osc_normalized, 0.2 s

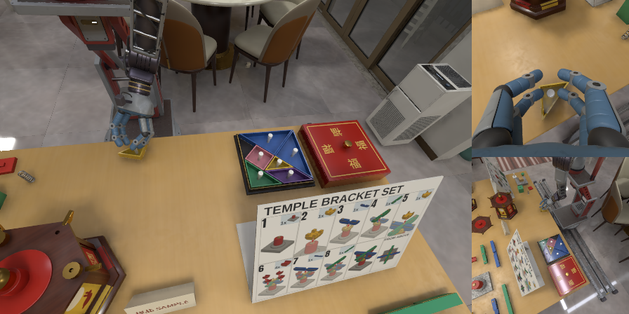R 520 105 68, 65 -32 -69, -44 -90 0, 23, tips 18 -19 146, 18 20 147, -18 20 146, -18 -20 146. Base. Camera 955 274 623, -51 21 -83, 21 97 11

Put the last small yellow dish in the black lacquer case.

[0.008, -0.004, -0.043, 0.000, 0.000, 0.000, 0.64, 0.000, 0.000, 0.000, 0.000, 0.000, 0.000, 0.000, 0.000, 0.000, 0.000, 0.000, 0.000, 0.000, 0.000, 0.000]
